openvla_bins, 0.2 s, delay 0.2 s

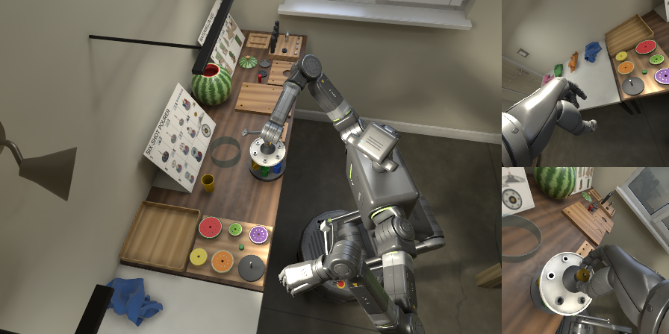R 73 -105 1424, 3 55 83, 5 -83 55, 23, tips 15 28 124, 24 66 125, 6 66 125, -10 42 57, -22 42 52. L 130 333 970, 3 55 83, 99 -12 5, 33, tips 15 -13 125, 15 -80 126, 6 -43 74, -10 -41 66, -22 -39 59. Base. Camera 1314, -3 -55 -83

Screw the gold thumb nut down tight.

128 128 128 126 106 97 71 128 127 128 128 129 128 128 129 128 128 128 128 128 128 128 128 128 128 128 128 128 89 128 128 128 128 128 128 128 128 128 128 128 128 128 128 128 128 128 128
